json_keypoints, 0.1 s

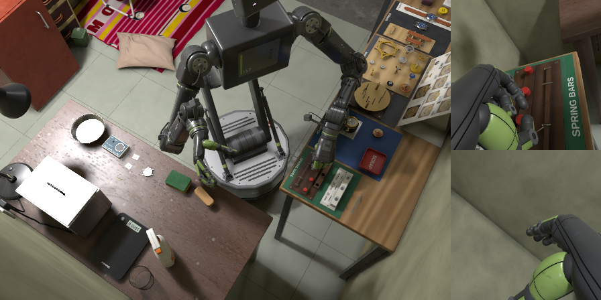R 491 -301 1249, 84 54 -7, 54 -84 6, 96, tips 15 -12 123, 21 106 124, 4 106 125, -13 107 122, -28 104 102. L 452 90 839, 3 -22 -97, -83 54 -15, 1, tips 18 -35 106, 19 -59 108, 6 -43 74, -10 -40 66, -21 -39 60. Base. Camera 951 -455 2338, -42 15 -90, 40 92 -3
{"right": {"points": [390.5, -365.2, 1257.4, 459.7, -251.9, 1245.8, 522.7, -349.1, 1252.2], "thumb": [14.9, -12.0, 123.1], "index": [21.1, 105.6, 124.2], "middle": [3.9, 106.3, 125.3], "ring": [-12.5, 106.7, 121.6], "little": [-28.1, 104.4, 102.2]}, "left": {"points": [448.1, 116.5, 955.7, 443.2, 95.4, 837.2, 460.6, 84.2, 840.3], "thumb": [17.5, -35.2, 106.3], "index": [18.5, -58.9, 107.8], "middle": [6.4, -43.3, 74.4], "ring": [-10.0, -40.2, 66.1], "little": [-21.4, -39.2, 59.8]}, "base": [0.0, 0.0, 0.000]}

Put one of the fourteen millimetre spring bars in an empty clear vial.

{"right": {"points": [390.5, -365.4, 1257.3, 459.7, -252.1, 1245.8, 522.7, -349.3, 1252.3]}, "left": {"points": [430.9, 106.2, 950.1, 429.9, 94.7, 830.2, 446.7, 82.7, 833.0], "thumb": [17.5, -35.4, 106.3], "middle": [6.3, -43.4, 74.6], "ring": [-9.7, -40.6, 66.6], "little": [-21.1, -38.6, 59.1]}}
